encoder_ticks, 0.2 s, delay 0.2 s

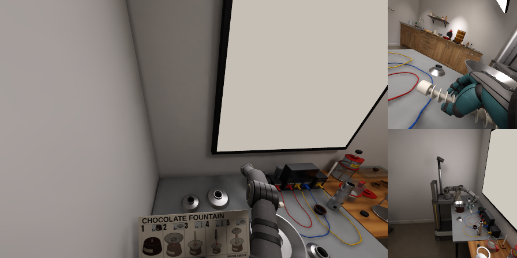R joints 22 67 2 58 139 -94 -5, 431 -290 82, -11 -46 -88, -98 -7 16, 22, tips 12 22 104, 18 56 105, 4 56 105. Torso joints 584. Base. Camera 31 153 784, 88 -5 -47, -6 -100 0
2295,2814,2075,2705,3633,981,1990,22,12,22,104,18,56,105,4,56,105,584,0,0,2048

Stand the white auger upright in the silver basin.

2314,2750,2092,2674,3535,874,1573,7,14,37,100,18,45,102,4,50,103,584,0,0,2048
